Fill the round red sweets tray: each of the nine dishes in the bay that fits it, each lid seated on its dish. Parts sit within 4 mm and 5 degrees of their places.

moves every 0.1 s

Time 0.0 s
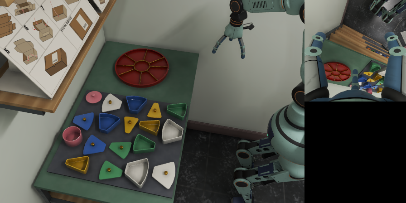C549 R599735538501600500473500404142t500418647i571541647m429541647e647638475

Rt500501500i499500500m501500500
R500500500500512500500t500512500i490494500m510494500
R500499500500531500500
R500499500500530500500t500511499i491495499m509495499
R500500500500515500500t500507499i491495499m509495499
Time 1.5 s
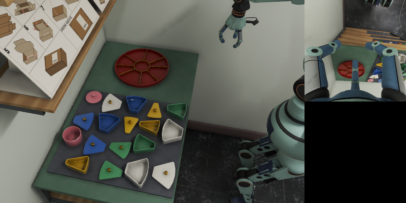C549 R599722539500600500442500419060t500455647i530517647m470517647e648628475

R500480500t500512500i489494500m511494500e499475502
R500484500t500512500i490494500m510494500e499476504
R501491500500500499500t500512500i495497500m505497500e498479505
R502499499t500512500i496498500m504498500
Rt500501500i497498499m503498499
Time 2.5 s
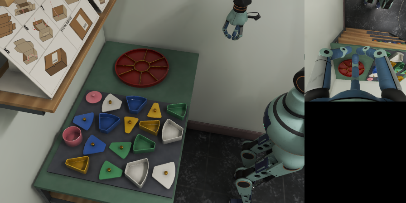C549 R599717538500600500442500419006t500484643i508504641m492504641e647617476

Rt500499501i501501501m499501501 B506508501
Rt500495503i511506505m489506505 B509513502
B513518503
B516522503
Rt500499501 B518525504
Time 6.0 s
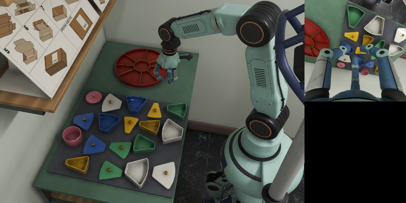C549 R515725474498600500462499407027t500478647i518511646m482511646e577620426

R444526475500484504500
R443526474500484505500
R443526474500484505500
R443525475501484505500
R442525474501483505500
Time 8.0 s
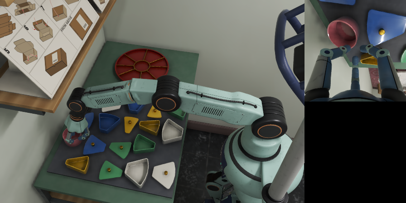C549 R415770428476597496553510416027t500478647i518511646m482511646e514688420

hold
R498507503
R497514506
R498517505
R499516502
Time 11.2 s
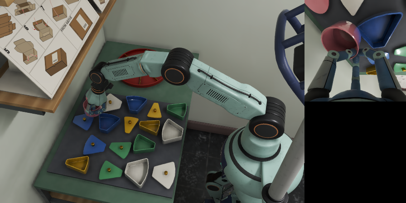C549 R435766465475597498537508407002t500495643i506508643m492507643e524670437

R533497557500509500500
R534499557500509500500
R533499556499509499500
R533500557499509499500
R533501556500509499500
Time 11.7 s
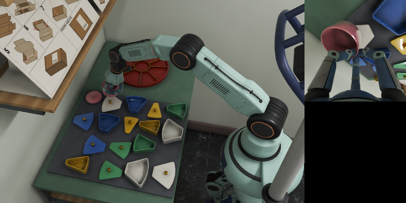C549 R452766497475597501520506402002t500495643i506508643m492507643e532667451

R534502557500510499500
R533503555499509500500
R532503555500509500500
R532504555500509499500
R532504555500509499500
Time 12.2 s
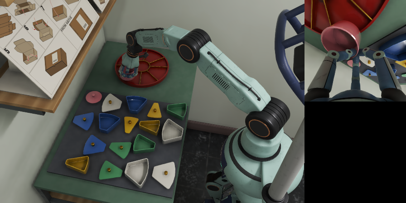C549 R468767524476597503505504400002t500495643i506508643m492507643e540672466

R533505555500509500500
R531505552500509500500
R527506546500508499500
R520507535500505499500
R513507522500503500500
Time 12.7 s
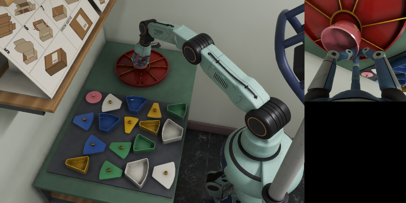C549 R484771551478597505490503401002t500495643i506508643m492507643e548687480

R507504511
hold
hold
R499500500501500500500
hold
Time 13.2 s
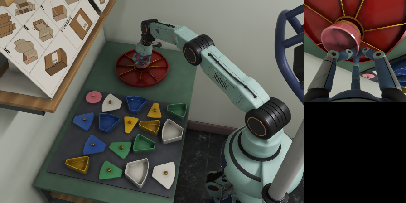C549 R485772553478597506489503401002t500495643i506508643m492507643e549689481

hold
R500504497504500498500
R500509495507500496500
R499510496
R499509499502500499500
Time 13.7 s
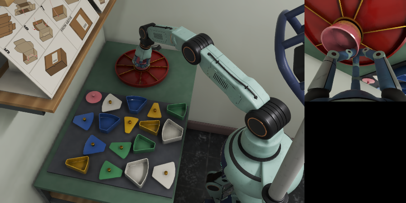C549 R485775552481598512490510401002t500495643i506508643m492507643e547686479

R500511501
R500511500
R500507500
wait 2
Rt500507496i496494497m504495497
Rt500499500i500500501m501500500
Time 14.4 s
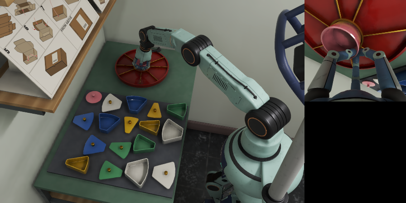C549 R485779552481597512490511401002t500495643i506509643m492507643e546688480

R500499499t500498500i502501500m498501500
R500498499t500496500i504502500m497502500
Rt500491501i508503501m493503501
Rt500488502i510502502m491503502
Ri507500503m494501503
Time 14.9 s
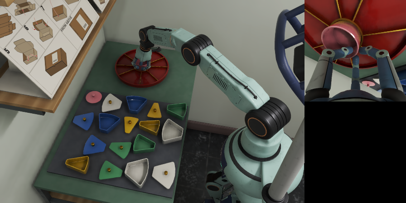C549 R485778552481597512490511401020t500483645i515511644m484510645e546687479

Rt500494502i504499502
R500498499i502500501m499500501
R500489497499502500500i501500501m499500500
R499481494498507501500
R499482487495521502500
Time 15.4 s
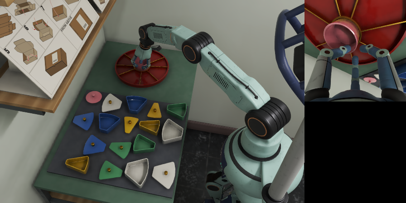C549 R485774551481598512485509402026t500479646i518511647m482510646e547684478

R499489480492535502500i501500500
R498494476491542502500
R497496475491544502500
R498498475491544502500
R499500476491544502500
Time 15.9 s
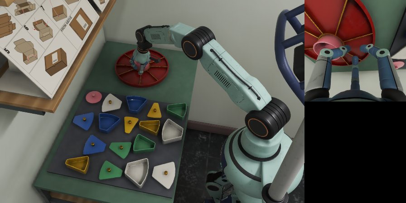C549 R484770537486599510417494445027t500479646i519511647m482511646e545673472

R498501475491545501500
R498501475492545501500
R498502475493544501500
R498501476493545500500
R498501475493545500500
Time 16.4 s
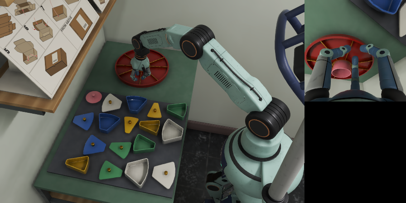C549 R483771523492599506404490527027t500479646i519511647m482511646e543667466

R497501475494545500500
R498502476495545500500
R498502475495546499500
R498501476495545499500
R498502475495545499500
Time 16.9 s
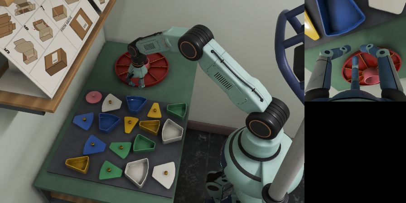C549 R482772509496600503458496591027t500479646i519511647m482511646e540663460

R499503476496544499500
R498504477497541498500
R499505481498531498500
R499505487499521499500
R500503494499510500500
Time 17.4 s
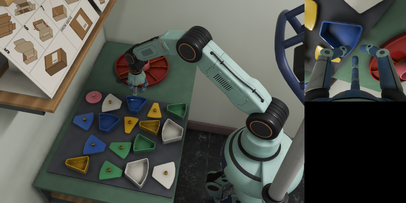C549 R482774500500600501514499599027t500479646i519511647m482511646e538661456

R500501498499503500500
R500500500
hold
R500501500
R499509501
R499517501
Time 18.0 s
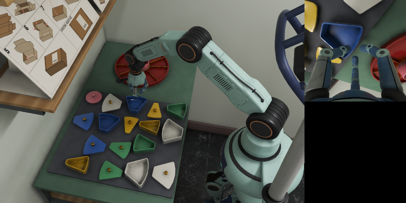C549 R482776499500600500515500599027t500479646i519511647m482511646e538662456

R499519500
R499517499
R500510499
hold
R500500500
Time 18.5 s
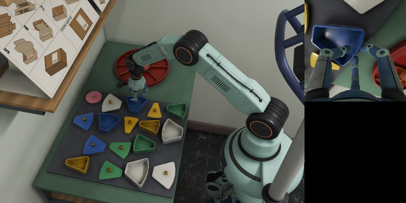C549 R482783499500600500515500599027t500479646i519511647m482511646e536666457

hold
Rt500509501i493496501m507496501
Rt500518494i488493495m512493495
Rt500520492i487492494m513493494
Rt500521489i486492492m514492492
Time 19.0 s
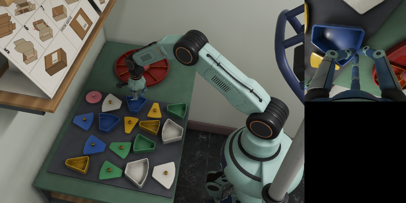C549 R482783499500600500515500599005t500492644i510507644m490506644e536666457

Rt500519489i488492492m512492491
Rt500519488i489490491m511490491
Ri491489492m509488492
hold
Rm508488493
Ri492489493
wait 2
R501488501
R504475505500503500500
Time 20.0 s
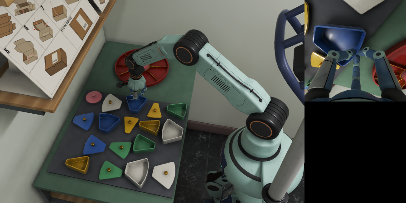C549 R482782499500600500515500599002t500495643i507508643m493508643e536665457

R513471515500516501500
R522472526499531502500
R527478533498540502500
R531482537498545502500
R532486538499546502500
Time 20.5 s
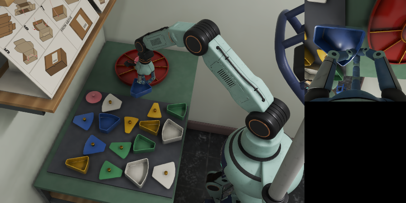C549 R493768513497600500567503575002t500495643i507508643m493508643e546657462

R532487538499546502500
R531487538498546502500
R530489537498545501500
R531495538499546501500
R531502537499545501500
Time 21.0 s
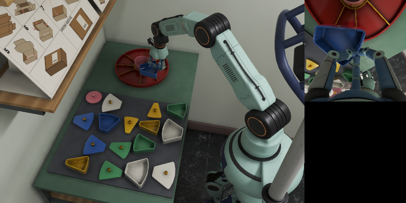C549 R510762534494600501600506498002t500495643i507508643m493508643e556657471

R526515531499538500500
R519526523499528500500
R511529514500516500500
R505524506
R501513501501501500500
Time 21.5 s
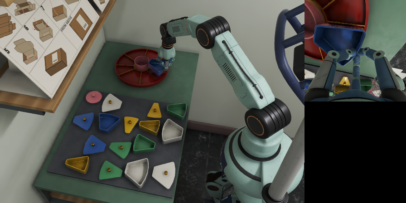C549 R519774545495600502589506455002t500495643i507508643m493508643e558666479

hold
hold
hold
R499507499
R498514498500500499500
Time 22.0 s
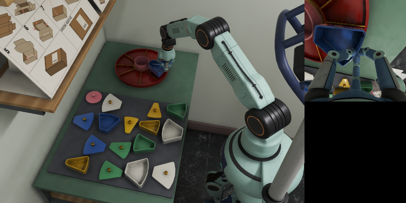C549 R519776545495600503589506454002t500495643i507508643m493508643e558667479

R498516499
R499514500
R500508500
hold
hold
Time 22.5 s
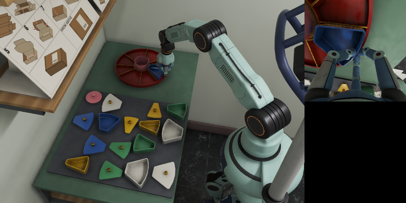C549 R518782545496600503589505454002t500495643i507508643m493508643e557671480

R500500500500500500500t500513491i493492495m507492495
Rt500505497i498497498m502497498
R501499499t500499500i501501500m499500500
Rt500497500i503501500m497501500
Rt500495500i504502500m496502500
Rt500488502i509503502m490503502
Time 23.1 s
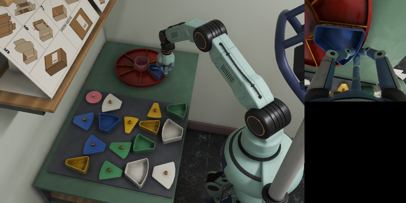C549 R518782544496600503589505454008t500492643i510510643m491510643e557671480

Rt500488503i509502503m490502503
Ri506500503m494500503
R500498500t500496501
R499488498m499499501
R495479493500498500500
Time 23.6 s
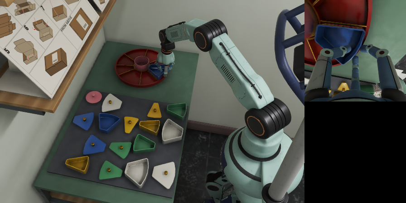C549 R518780544496600503589505454026t500479646i518511647m482511646e557669480

R485478479500491500500i501500500
R475484464500484500500
R467489455500479500500
R464494452501477500500
R464496450501476500500
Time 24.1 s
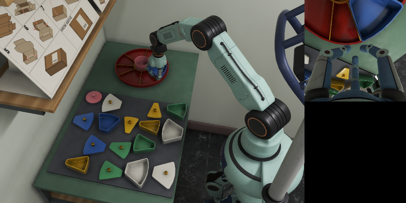C549 R507772528495600502598505479026t500479646i519511647m482510647e551658468

R463496448500475500500
R464496450500475500500
R463496450501475501500
R463497449501475501500
R463497450500475501500
